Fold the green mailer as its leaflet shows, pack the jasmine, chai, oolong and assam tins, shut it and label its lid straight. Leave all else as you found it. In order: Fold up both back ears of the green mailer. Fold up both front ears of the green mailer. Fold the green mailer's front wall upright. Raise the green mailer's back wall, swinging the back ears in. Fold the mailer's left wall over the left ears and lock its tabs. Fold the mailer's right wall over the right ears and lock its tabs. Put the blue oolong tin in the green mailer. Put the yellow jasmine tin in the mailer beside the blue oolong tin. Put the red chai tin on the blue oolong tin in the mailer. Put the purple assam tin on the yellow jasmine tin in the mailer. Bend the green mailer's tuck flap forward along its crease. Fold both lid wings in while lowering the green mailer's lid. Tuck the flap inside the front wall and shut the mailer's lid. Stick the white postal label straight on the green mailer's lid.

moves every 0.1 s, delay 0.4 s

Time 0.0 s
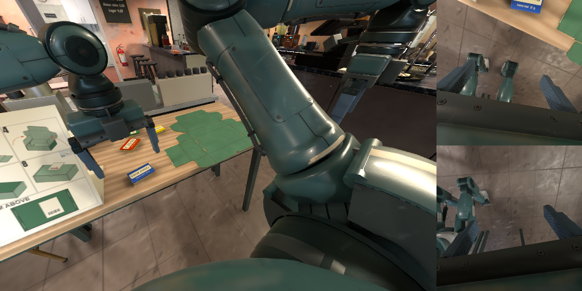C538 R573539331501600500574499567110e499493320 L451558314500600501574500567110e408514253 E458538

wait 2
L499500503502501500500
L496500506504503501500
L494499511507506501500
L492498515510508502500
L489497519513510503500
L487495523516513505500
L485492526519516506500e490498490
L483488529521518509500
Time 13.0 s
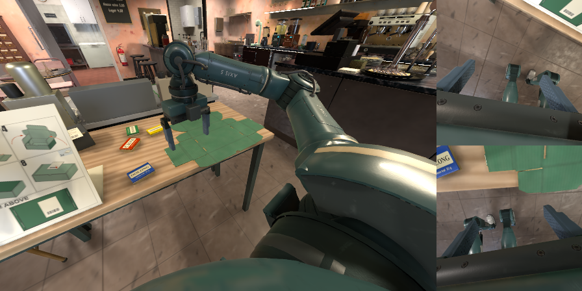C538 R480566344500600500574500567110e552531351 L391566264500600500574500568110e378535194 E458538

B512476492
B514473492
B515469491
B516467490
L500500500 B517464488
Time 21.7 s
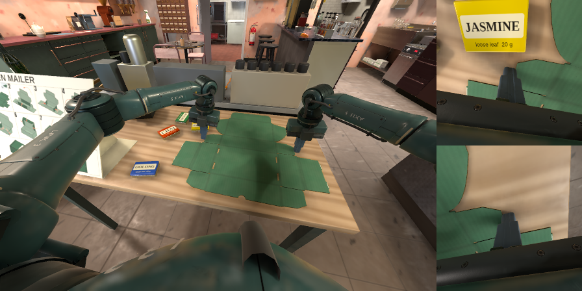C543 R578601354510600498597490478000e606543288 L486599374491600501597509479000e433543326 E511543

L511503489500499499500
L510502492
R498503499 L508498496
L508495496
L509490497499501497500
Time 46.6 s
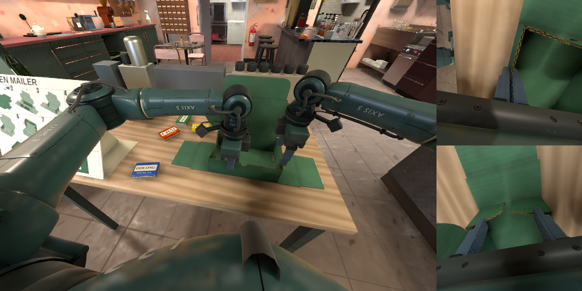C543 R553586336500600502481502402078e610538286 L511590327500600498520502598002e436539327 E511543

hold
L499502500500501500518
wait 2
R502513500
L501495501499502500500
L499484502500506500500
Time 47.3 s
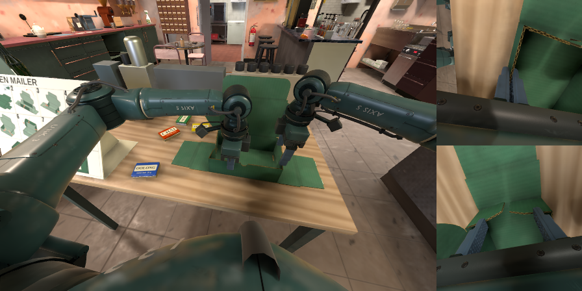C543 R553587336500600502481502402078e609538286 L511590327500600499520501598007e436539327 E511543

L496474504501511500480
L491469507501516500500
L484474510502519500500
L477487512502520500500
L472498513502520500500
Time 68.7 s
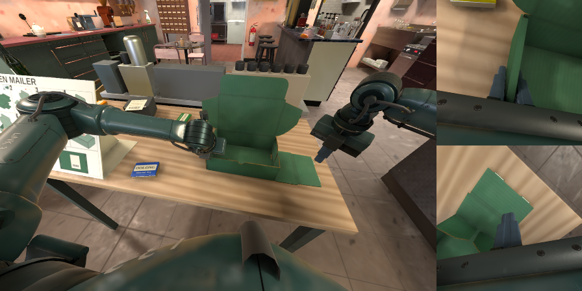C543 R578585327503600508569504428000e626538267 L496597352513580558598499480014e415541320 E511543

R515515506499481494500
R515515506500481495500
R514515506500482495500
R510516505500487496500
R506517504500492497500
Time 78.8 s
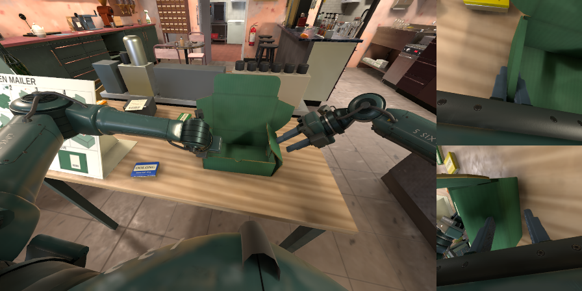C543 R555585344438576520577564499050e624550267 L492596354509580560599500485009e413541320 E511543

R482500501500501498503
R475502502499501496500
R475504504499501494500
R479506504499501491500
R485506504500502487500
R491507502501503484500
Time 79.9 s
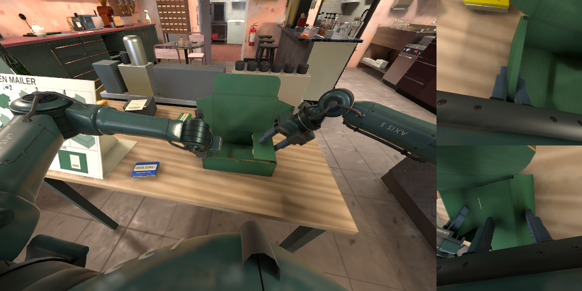C543 R543587346454586522588548496053e617546277 L492596354509580560599500485009e413541320 E511543

R499510500508504484500
R499511500509505486492
R500512500512504489500
R499513500514503492490e496501504 L502506500501500500510
R501514500514502495500 L503506499501500500505
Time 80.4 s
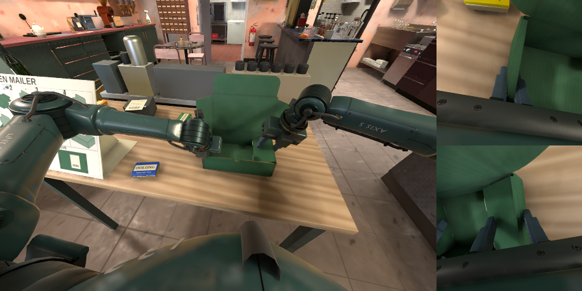C543 R543589346485593533598518491046e612540284 L492596354509580560599500485009e413541320 E511543

R500515499513501497497 L503507499
R501512500508500499500 L504508499
R501508500503500500497 L505508499
R500506500 L505509499500501500500
R499506500
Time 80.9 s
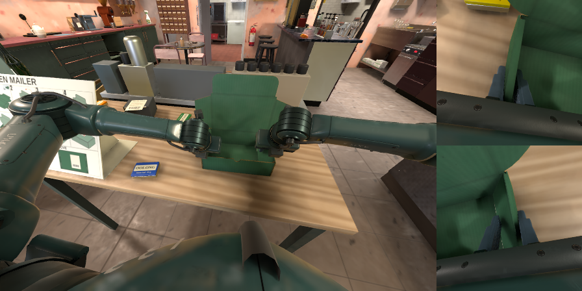C543 R545593346507584554599500486029e609539286 L492596354508580560599500486014e413541320 E511543

R499506500
hold
hold
L504508499
R499504500499499501490
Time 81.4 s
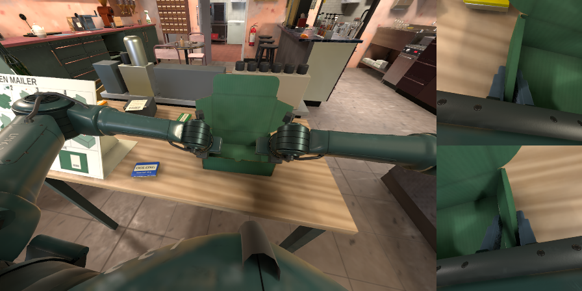C543 R546595346509579561599499486026e610540286 L492596354508580560599500485014e414541320 E511543

R502503500499499501490
R503502499499499502490
R502502500499500501491
R500502500499500501493
R497502500499500501495
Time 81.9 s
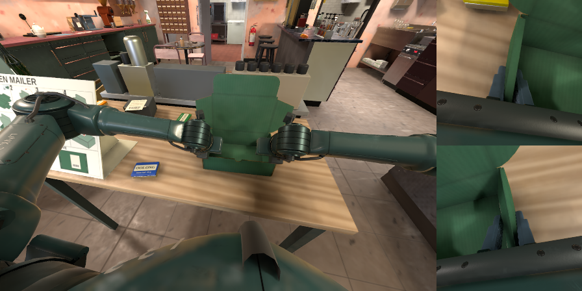C543 R546595346509579561599499486019e610541285 L492596354508580560599501485014e414541320 E511543

R497502500499500501495 L503508499
hold
hold
R496507501499500502510
R496511501499500502506
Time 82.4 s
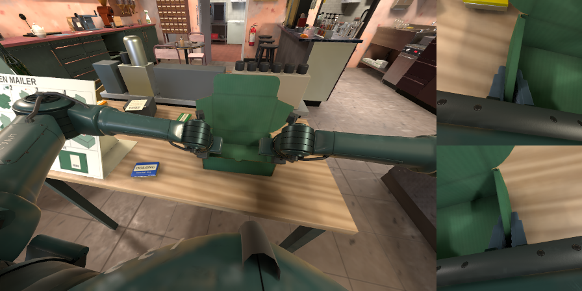C543 R548595346509579560599499486008e612540284 L493596354508580560599501485014e414541320 E511543

R497516501
R497516500
R498511500
R498506499
R499504500
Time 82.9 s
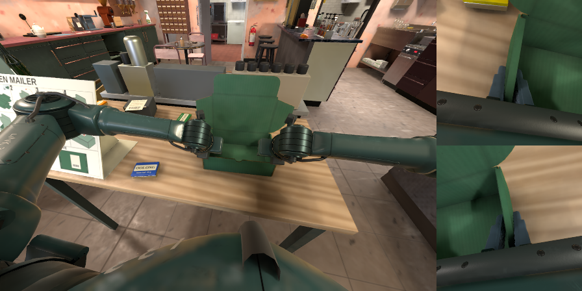C543 R547596346509579561599500486015e611541285 L493597354508580559599501485014e414541320 E511543

hold
hold
R499505500
hold
hold
R498510499
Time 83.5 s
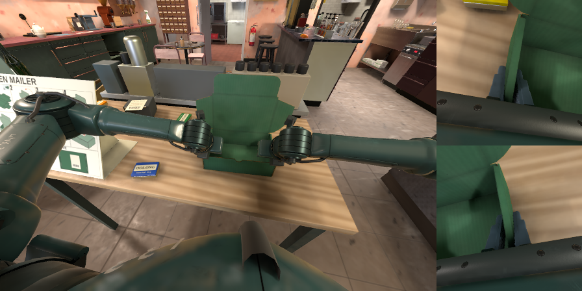C543 R547597346509580560599500486015e611542285 L493596353508580559599500485014e414541320 E511543

R498514499
R498519498
R498522498
R498522498
hold
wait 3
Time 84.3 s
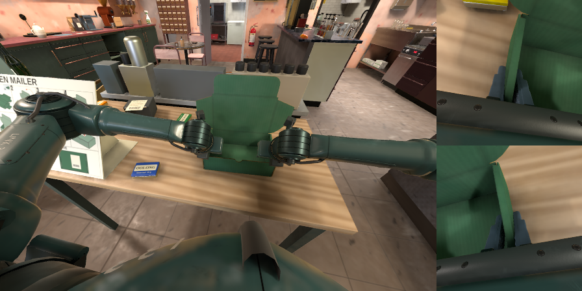C543 R547598346509579560599500485016e611543285 L493597354508580559599500485014e414541320 E511543

hold
R499520499
R499521499
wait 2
R499516500
R500510500501498500500
R500505501
R500500502502498500500
R500499502
L502508500
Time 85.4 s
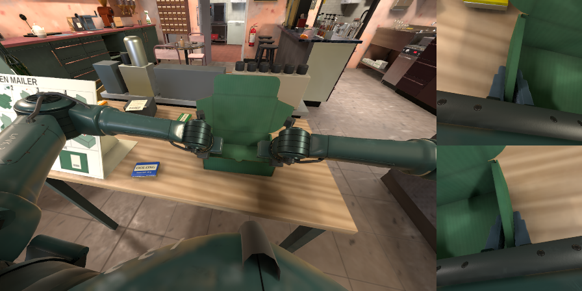C543 R547599346509580559599500485016e611543285 L493597354508580559599500485014e415541321 E511543

hold
hold
R499501502502499501497
R500502502501499501496
R499502501501499500508
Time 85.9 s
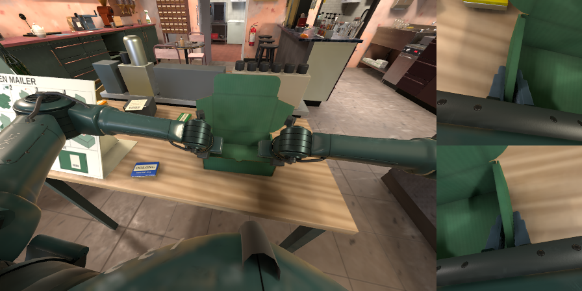C543 R547598346508581559599500486015e611542284 L493596353508580559599501485014e414541320 E511543

R499502501501499500508
hold
hold
R498502501501499501508
hold
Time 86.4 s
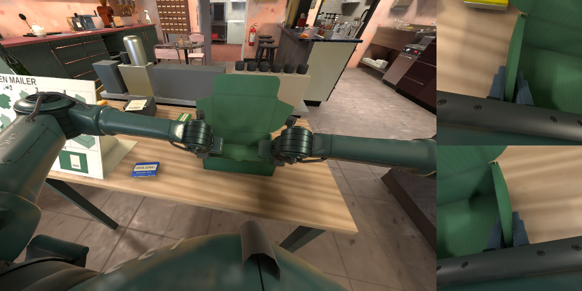C543 R548598346508580559599500487012e611542284 L493597353508580559599501486014e414541320 E511543

hold
R498508501
R498513500
R498518499
R498523499
R498523499
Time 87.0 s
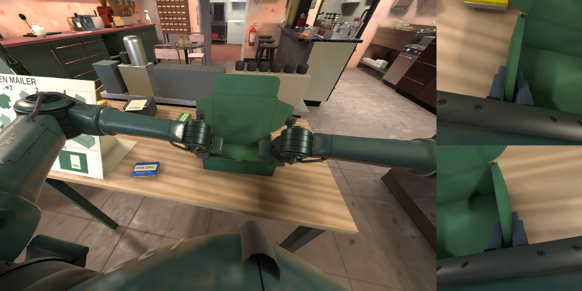C543 R548598346508580559599500487011e612542284 L493597353508580559599501486014e414541320 E511543

hold
R498522499
hold
R498521499501499500510
R498521499501499500503
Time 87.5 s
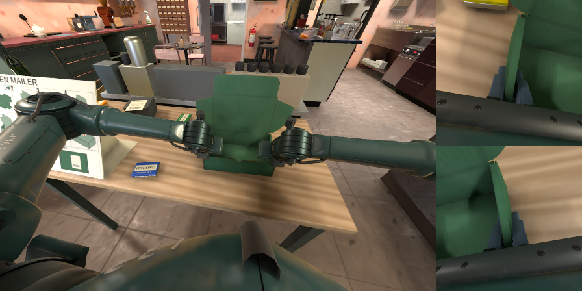C543 R548599346508580560599500487011e612543284 L493597354508580559599501486014e415541321 E511543

hold
hold
hold
hold
hold
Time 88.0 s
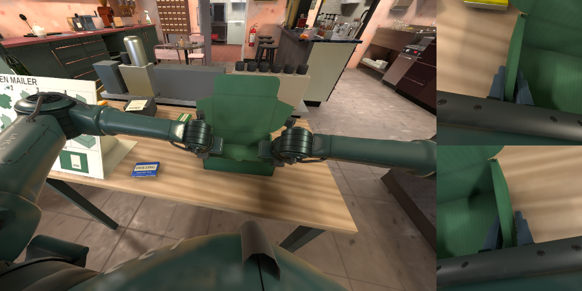C543 R547599346506581558599501488021e612543284 L493597354508580559599501486014e415541321 E511543

hold
hold
R500513501503500499497
R501507501
R500501502504500499497
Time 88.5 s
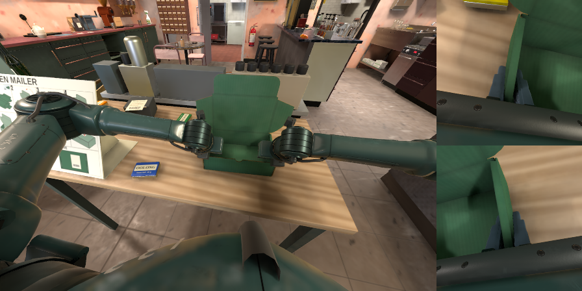C543 R547599346506581558599501488014e612543284 L493597354508580559599501486014e415541321 E511543

R500496502
R499495503
R498496503504499501497
hold
hold
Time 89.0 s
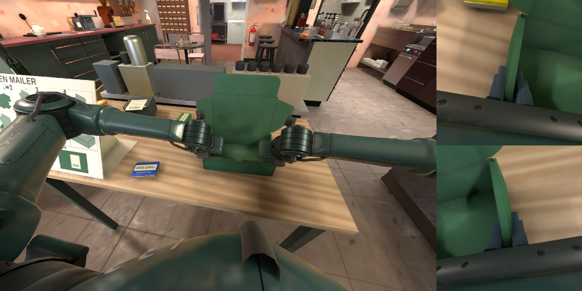C543 R548599345508582557599499487010e612542284 L493596353508580559599501486014e414541320 E511543

R498505501
R498511501
R498517500
R498522500
R498523500
L502508500501501499500
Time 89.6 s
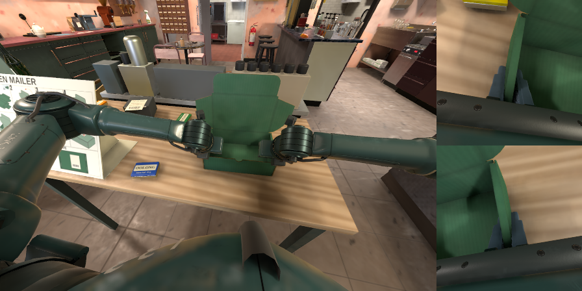C543 R548598346508581558599499487009e612542284 L493596353508580560599501486014e414541320 E511543

hold
hold
R498523499502500501505
hold
hold
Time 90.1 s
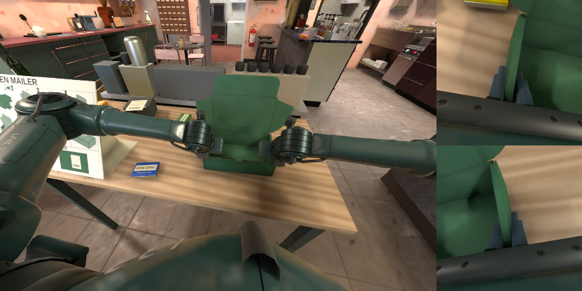C543 R548599346508581559599500487009e612543284 L493597354508580559599501486014e415541321 E511543

R500520500
hold
R501521500
hold
hold
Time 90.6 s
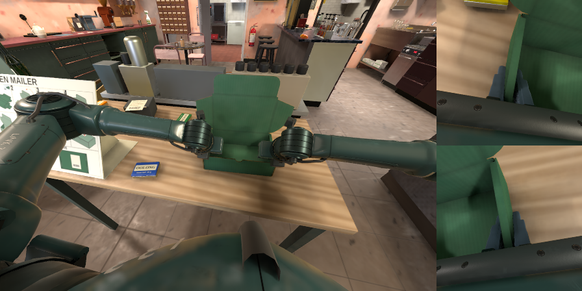C543 R548599346506581558599501487014e612543284 L493597354508580559599500486014e415541321 E511543

R500513502503500498512 L502504501501501500512
R500503502 L501499500501500500500
R499492502502500499500 L501491499500499499500
R499480500500500500500 L500483498498499500500
R499465495495500501500 L499469493493499501500
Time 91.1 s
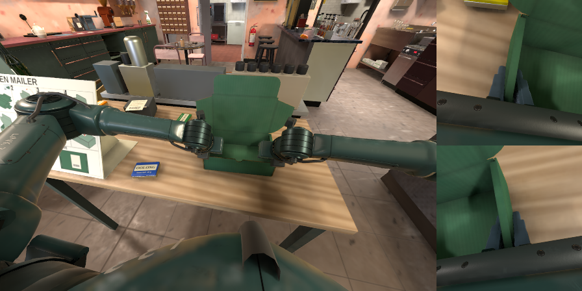C543 R548599346506581558599501487014e612543284 L493597354508580559599500486014e415541321 E511543

R500459488489500501500 L498461488488500502500
R501461487486500501500 L496460487485500502500
R501466487484500502500 L495466488484500502500
R503471488483500502500 L495471489483500502500
R503475488484500502500 L495475491484500502500
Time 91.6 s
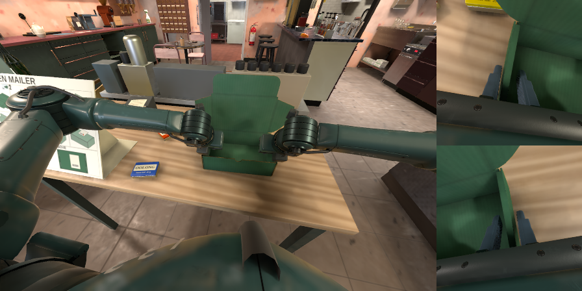C543 R547591344506584554599501488026e612538283 L493589351507583555599500487026e414537320 E511543

R502486492490500502500 L496485494489500501500
R501495497496500501500
hold
hold
hold
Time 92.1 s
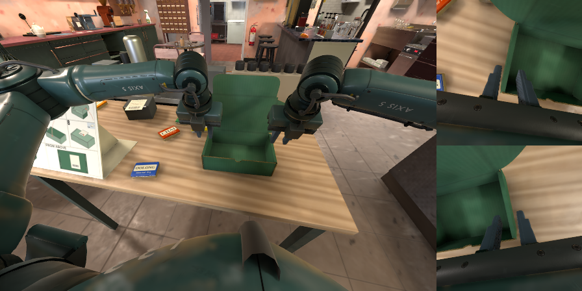C543 R548575339504595532599500488026e611528284 L491573346505595532599500486026e414528319 E511543

hold
hold
R500502500 L501501499
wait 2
L500501500
hold
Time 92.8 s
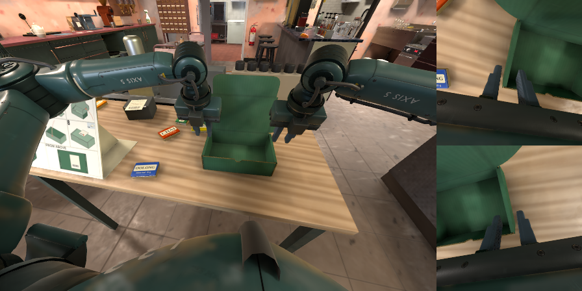C543 R548573337503596526599501487026e611527284 L490571344504596526599500487026e414527319 E511543

R506500497497503501514 L496502499500496500540
R517501492493509502500 L489504497499489499540
R526501488490513503500 L483506495498483498540
R528501486489515503500e513498486 L481506494497481498540
R528500486489515504500 L481506494497481498533
R528500486489515504500 L481506494498481498500
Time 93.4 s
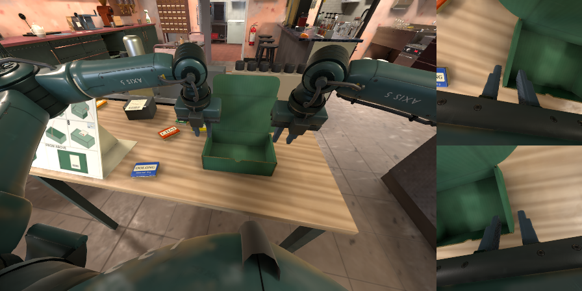C543 R550573336503597523599501484034e611528283 L489571344503597526600499490031e414528319 E511543

R522500488491512503500 L481506494498482498500
R514500492494508501500 L481507494498481498500
R506500497497504500500 L482506495497481498500
L482506494497481498500e487499491
R501501500500500500500 L481506494498482498500e487500490
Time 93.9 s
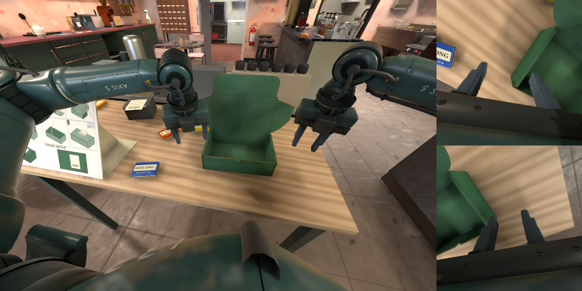C543 R564573329500600504591502459040e618528276 L479574341499597522597495524076e407529316 E511543

L481506494498482498500
L481507494498482498500
L482506494498481498500
L482506494497481498500
L482506494497482498500
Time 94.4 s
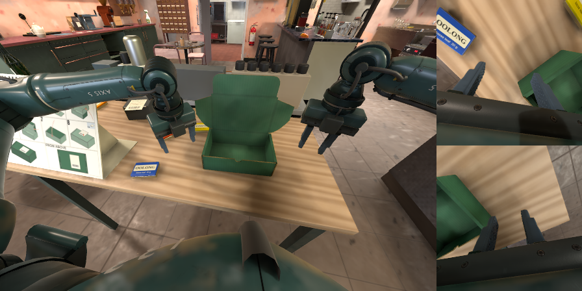C543 R567573328499600500589501454040e619528274 L470577338496598517583493555078e400530311 E511543

L482506494497482498500
L482506494498481498500
L482506494498481498500
L482506494498482499500
L482506494497482499500
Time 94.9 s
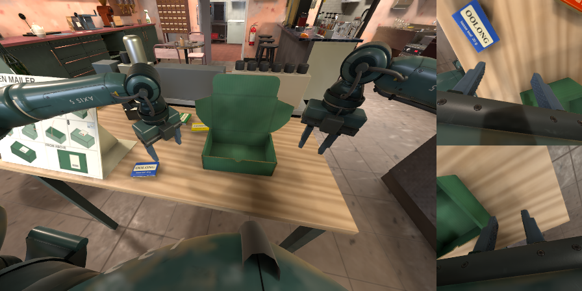C543 R567573328499600500589501454040e619528274 L460581335496599511560493579078e393533305 E511543

L482506494497481498500
L482506494498481498500
L482506494498482498500
L482506495498482498500
L482506494498481498500
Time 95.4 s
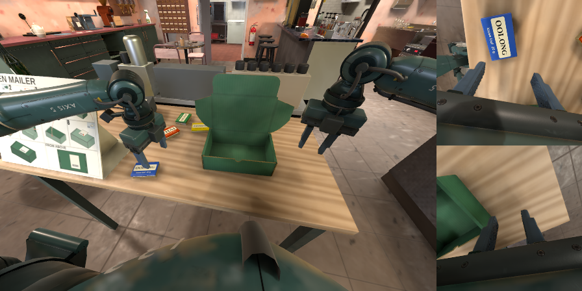C543 R567573328499600500589501454040e619528274 L451584332496600506530496595078e386535298 E511543

L487504495498485498500
L494502498
R500500500
hold
hold
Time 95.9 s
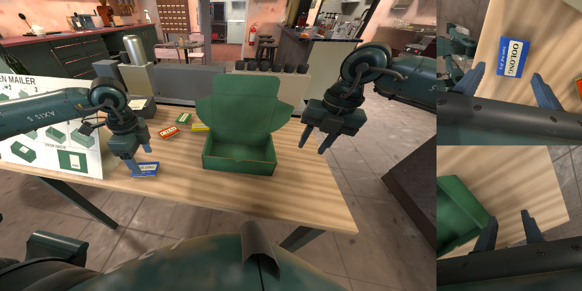C543 R567573328499600500589501454040e619528274 L442587328500600501497499600078e379537289 E511543

hold
hold
R500499500 L500499500
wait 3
L501514503
L502528506500501500500
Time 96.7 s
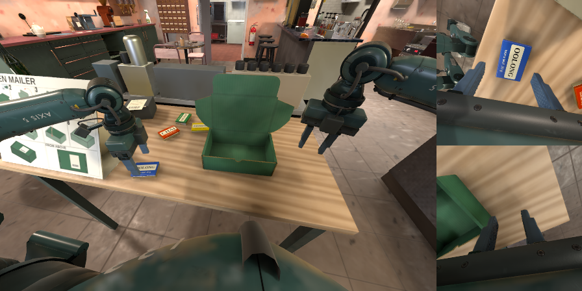C543 R567573328500600500589501454040e619528274 L441587328500600500494500600078e378538287 E511543

L501532505e501504505
L500525502
L500514500
hold
hold
hold
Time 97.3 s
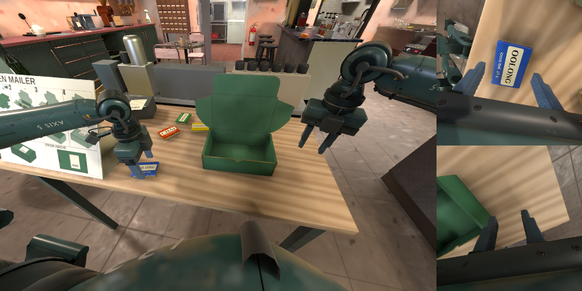C543 R567573328500600500589501454040e619528274 L441596330500600500495500600078e379539288 E511543

L500500500500500500495
hold
L500500500500500500495
hold
L500500500500500500495
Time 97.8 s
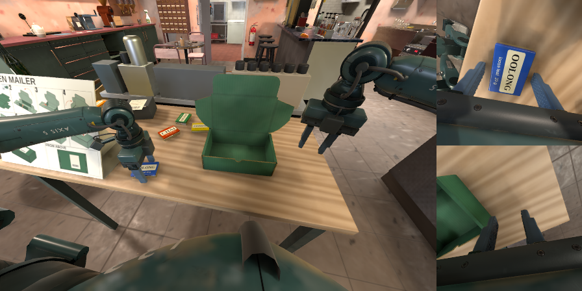C543 R567573328500600500589501454040e619528274 L442599330500600500495500600077e379540288 E511543

hold
L500500500500500500495
hold
L500500500500500500495
hold
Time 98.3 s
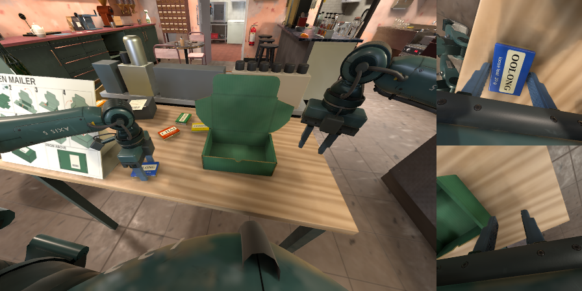C543 R567573328500600500589501454040e619528274 L442599330500600500495500600063e379540288 E511543

L500500500500500500495
hold
L500500500500500500495
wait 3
L502480500500501500500
L506461501500504500500
L516458502500510500500
L524468503500516500500
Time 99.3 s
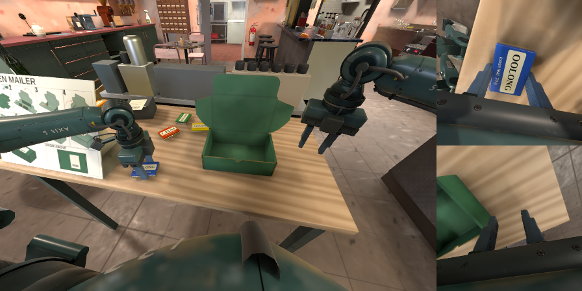C543 R567573328500600500589501454040e619528274 L442599330500600501495500600054e379540288 E511543

L529474504500520500500
L530476504500520500500
L531478505500520500500e522487525
L532481505500520500500
L532484504500520500500
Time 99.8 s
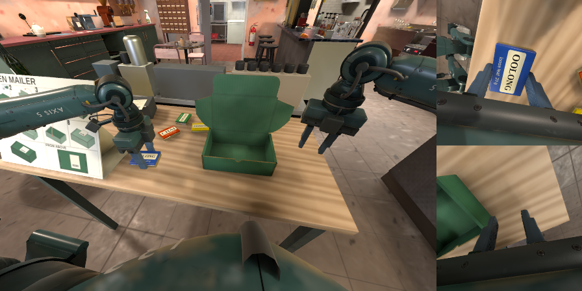C543 R567573328500600500589501454040e619528274 L447585331500600501508499600054e382536293 E511543

L533487504500520500500
L535490504500520500500
L537493505500520500500
L537497505500520499500
L538499505500520499500
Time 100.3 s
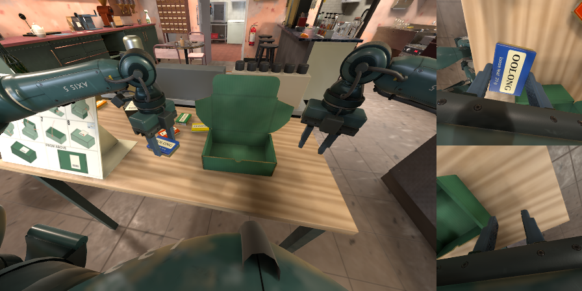C543 R567573328500600500589501454040e619528274 L463574333500600501543499590054e394531306 E511543

L538500505500519500500
L538500505500519500500e535495515
L537500505500520500500
L537500505500520499500
L539502505500520499500
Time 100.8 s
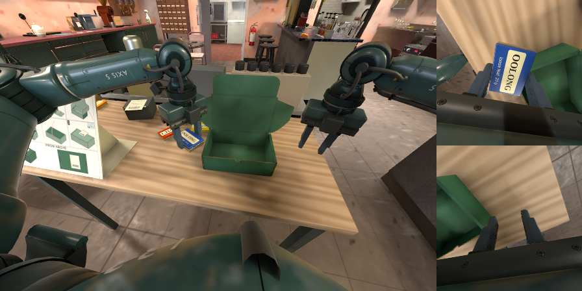C543 R567573328500600500589501454040e619528274 L482571335500600501572500569054e410529317 E511543

L538503505500520499500
L538504505500520500500
L537504505501519500500
L537506504501519500500
L537508504500520499500
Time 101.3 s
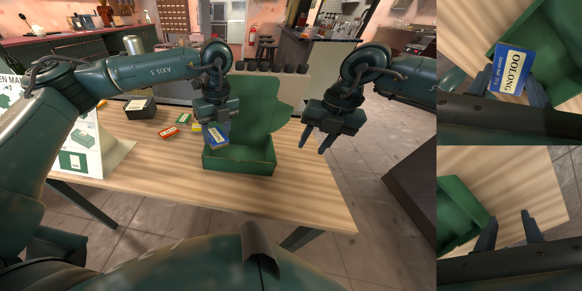C543 R567573328500600500589501454040e619528274 L502571338500600500592500539054e429528324 E511543

L537509505500520499500
L534508505500519500500
L522504502501512500500
hold
L500500501
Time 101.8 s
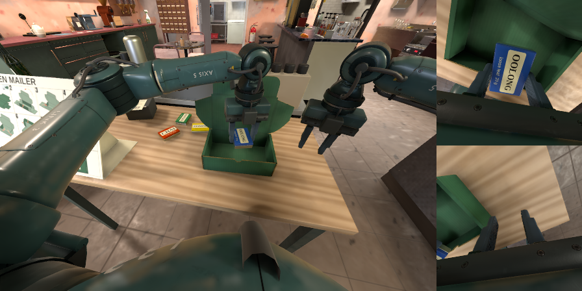C543 R567573328500600500589501454040e619528274 L521574341500600500600500504054e449529326 E511543

hold
L500502500
L500513501
L500526503
L500533504
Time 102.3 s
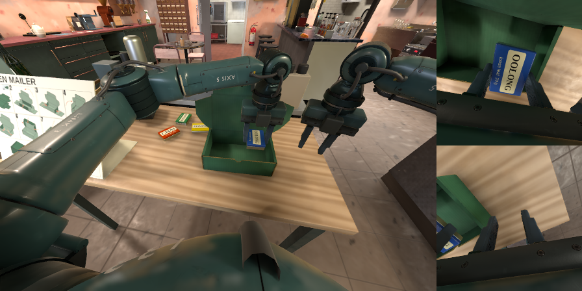C543 R567573328500600500589501454040e619528274 L531576342500600501599500486054e458530325 E511543

L501532504
L501531503
L501529502
L500523501
L500517500
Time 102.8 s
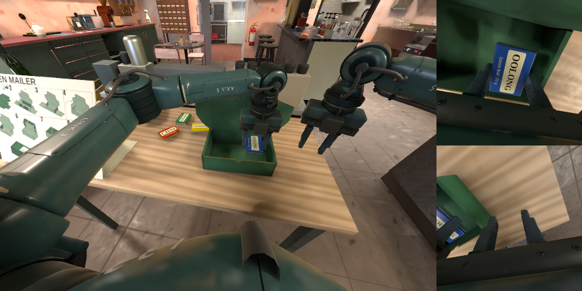C543 R567573328500600500589501454040e619528274 L531585343500600501599500486054e458535326 E511543

L500509500
hold
hold
L500500500500500500510
hold
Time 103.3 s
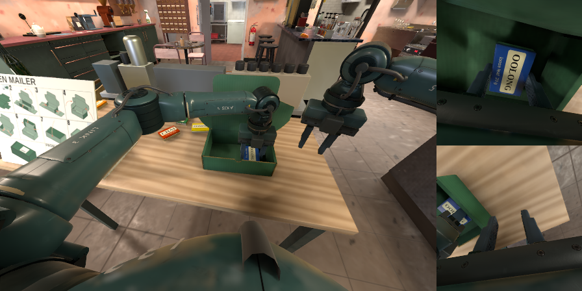C543 R567573328500600500589501454040e619528274 L531598344500600501599500487054e458541326 E511543

hold
L500500500
hold
hold
L500477500
